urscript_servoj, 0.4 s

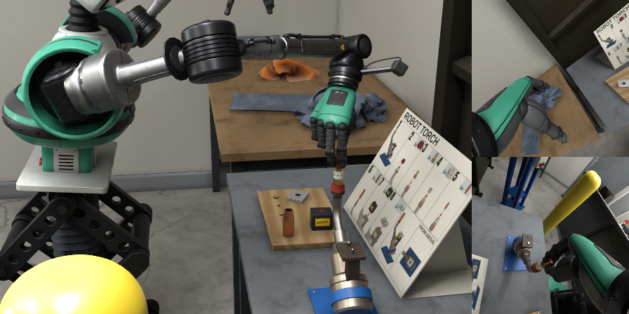R joints 118 28 -119 70 98 -114 152, 538 -270 284, 0 0 -100, -49 -87 1, 0, tips 13 39 124, 24 53 126, 6 54 124, -10 42 59, -22 41 53. L joints 66 74 -13 107 79 -104 20, 434 401 463, 0 0 -100, -100 0 0, 96, tips 15 12 123, 21 -106 124, 4 -106 125, -13 -107 122, -28 -104 102. Torso joints 269. Base. Camera 242 -1446 777, 7 92 -38, 100 -9 -2
servoj([2.0641, 0.4878, -2.0833, 1.2204, 1.7181, -1.9937, 2.6491]) # right
rq_move(255) # right
set_thumb([0.013, 0.039, 0.124]) # right
set_index([0.024, 0.053, 0.126]) # right
set_middle([0.006, 0.054, 0.124]) # right
set_ring([-0.010, 0.042, 0.059]) # right
set_little([-0.022, 0.041, 0.053]) # right
servoj([1.1476, 1.2936, -0.2252, 1.8641, 1.3784, -1.8211, 0.3572]) # left
rq_move(0) # left
set_thumb([0.015, 0.012, 0.123]) # left
set_index([0.021, -0.106, 0.124]) # left
set_middle([0.004, -0.106, 0.125]) # left
set_ring([-0.013, -0.107, 0.122]) # left
set_little([-0.028, -0.104, 0.102]) # left
set_torso([0.269])
set_base([0.000, 0.000, 0.0000])

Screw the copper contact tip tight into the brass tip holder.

servoj([2.1537, 0.5811, -2.1198, 1.4659, 1.5716, -1.8571, 2.3973]) # right
rq_move(210) # right
set_thumb([0.015, 0.032, 0.124]) # right
set_index([0.024, 0.062, 0.125]) # right
set_middle([0.006, 0.063, 0.126]) # right
set_ring([-0.010, 0.040, 0.066]) # right
set_little([-0.022, 0.040, 0.058]) # right
servoj([1.1560, 1.2904, -0.2269, 1.8634, 1.3774, -1.8270, 0.3577]) # left
set_torso([0.268])
set_base([0.000, 0.000, 0.0002])
